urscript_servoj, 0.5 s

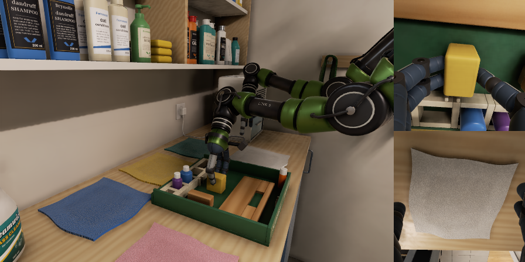R joints 13 29 74 41 -112 85, 621 -276 129, 0 0 -100, 9 -100 0, 126, tips 0 -75 146, 12 74 147, -12 74 147. L joints -22 30 61 -39 -104 -74, 606 78 55, 0 1 -100, 3 100 1, 31, tips 0 26 145, 12 -23 146, -12 -23 146. Torso joints 757. Base. Camera 371 696 386, 43 -86 -27, -89 -45 2
servoj([0.2256, 0.5116, 1.2990, 0.7180, -1.9561, 1.4874]) # right
rq_move(0) # right
set_thumb([0.000, -0.075, 0.146]) # right
set_index([0.012, 0.074, 0.147]) # right
set_middle([-0.012, 0.074, 0.147]) # right
servoj([-0.3905, 0.5210, 1.0642, -0.6736, -1.8074, -1.2985]) # left
rq_move(192) # left
set_thumb([0.000, 0.026, 0.145]) # left
set_index([0.012, -0.023, 0.146]) # left
set_middle([-0.012, -0.023, 0.146]) # left
set_torso([0.757])
set_base([0.000, 0.000, 0.0000])

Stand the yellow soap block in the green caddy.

servoj([-0.4012, 0.4833, 1.2191, -0.7114, -1.7357, -1.5752]) # left
rq_move(221) # left
set_thumb([0.000, 0.016, 0.142]) # left
set_index([0.012, -0.015, 0.144]) # left
set_middle([-0.012, -0.014, 0.144]) # left
